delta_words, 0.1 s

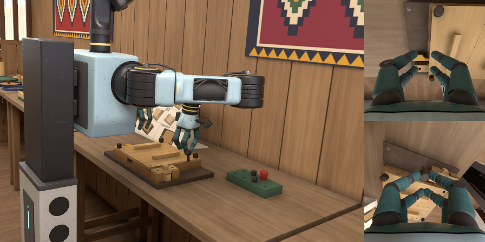R 34 388 1293, -7 100 6, -55 1 -84, 12, tips 19 -13 129, 19 15 130, -19 4 126, -19 -5 126. L -154 379 1572, 0 100 0, 59 0 -81, 25, tips 18 20 131, 19 -21 131, -19 -21 131, -19 21 131. Base. Camera 1313, 1 22 98, 100 -6 0

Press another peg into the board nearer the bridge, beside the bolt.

R left 83 down 1 near 3 ccw 16 tipleft 1 close 11t500527484i500460470m500471477r500529477 L right 0t500500500i500500500m500500500r500500500 B500500500
